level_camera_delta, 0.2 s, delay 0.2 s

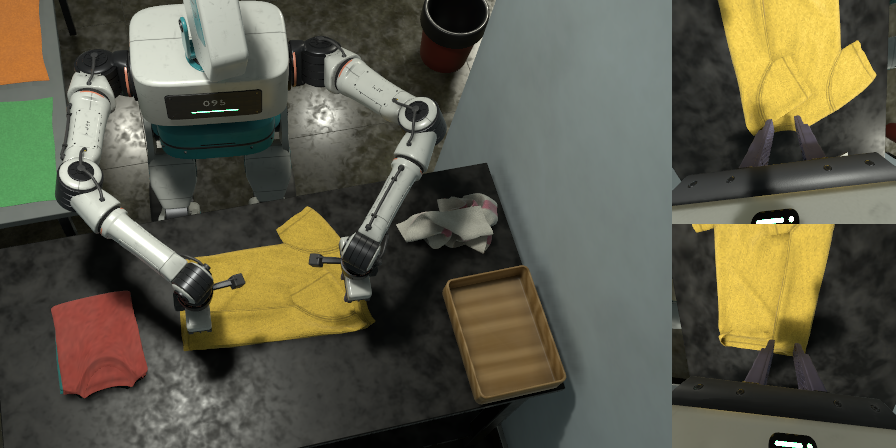R -157 1796 620, -1 100 9, 15 9 -98, 35. L 161 1796 696, -1 99 10, -15 -10 98, 39. Base. Camera 1882, 7 90 43, 100 -7 0

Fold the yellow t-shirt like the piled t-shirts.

R496488550495500499500 L474492563497500500500 B500500500
